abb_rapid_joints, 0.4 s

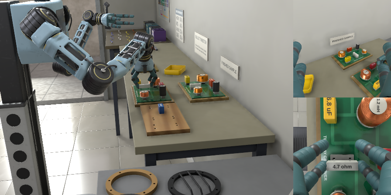R joints 42 18 -50 98 59 -89 57, 449 20 69, 0 43 -90, 100 0 0, 37, tips 19 -26 131, 19 27 131, -19 30 131, -19 -30 131. L joints -6 10 56 139 93 -84 54, 392 328 312, 83 -55 -7, -55 -83 -1, 112, tips 19 66 131, 19 -66 131, -19 -66 131, -19 66 131. Torso joints 740. Base. Camera 335 -1461 483, 8 95 -31, 99 -10 -5
T_ROB_R: MoveAbsJ [41.9,18.4,-50.1,98.3,59.0,-89.1,57.1], vmax, fine, tool0;
T_ROB_R: g_MoveTo 36.6;
T_ROB_R: Set_thumb [18.7,-26.3,131.2];
T_ROB_R: Set_index [18.6,26.5,130.9];
T_ROB_R: Set_middle [-18.6,30.3,131.5];
T_ROB_R: Set_ring [-18.6,-30.0,131.4];
T_ROB_L: MoveAbsJ [-6.5,10.2,55.6,139.5,93.3,-83.6,53.5], vmax, fine, tool0;
T_ROB_L: g_MoveTo 111.7;
T_ROB_L: Set_thumb [18.6,66.1,131.0];
T_ROB_L: Set_index [18.6,-66.2,131.0];
T_ROB_L: Set_middle [-18.6,-66.2,131.0];
T_ROB_L: Set_ring [-18.6,66.2,131.0];
Set_torso [740.0];
Set_base [0.0,0.0,0.0];

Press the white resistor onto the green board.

T_ROB_R: MoveAbsJ [41.5,17.6,-50.6,97.0,58.8,-88.1,56.3], vmax, fine, tool0;
T_ROB_R: g_MoveTo 37.2;
T_ROB_R: Set_thumb [18.7,-26.8,130.4];
T_ROB_R: Set_index [18.6,27.0,130.6];
T_ROB_R: Set_middle [-18.6,-6.7,116.5];
T_ROB_R: Set_ring [-18.6,6.0,117.4];
Set_base [0.1,-0.1,0.0];
